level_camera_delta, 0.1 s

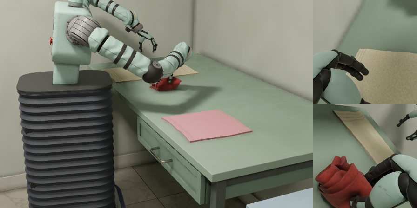R 57 590 2031, -6 99 13, -43 -14 89, 12, tips 13 24 105, 18 49 106, 3 48 106. L -50 512 2340, 0 100 0, -100 0 9, 54, tips 13 -6 104, 18 -73 105, 3 -73 105. Base. Camera 1445, 0 33 94, 100 0 0

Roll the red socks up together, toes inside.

R492498510485497493488t500506499i500491499m500493499 L500500500t500501500i500499500m500500500
